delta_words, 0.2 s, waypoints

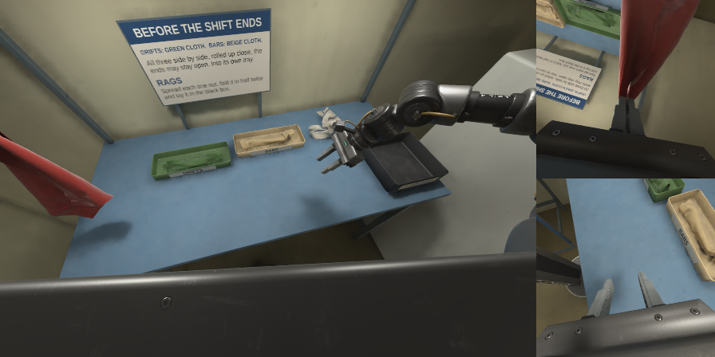R 187 489 372, -57 82 -4, -14 -5 99, 43. L -598 233 260, -5 64 76, -98 13 -18, 2. Base. Head -3 57. Camera 671, 0 84 54, 100 0 0

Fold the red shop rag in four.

R away 1 L away 1 tipaway 0 close 2 B500500500
